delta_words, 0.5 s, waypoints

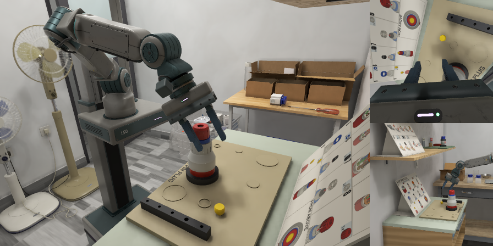R 43 230 453, 43 87 -24, -88 47 11, 48. Camera 394, -2 38 93, 100 6 0

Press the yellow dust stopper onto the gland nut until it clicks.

R right 7 down 66 near 49 tipnear 39 ccw 44 tipleft 2 close 4
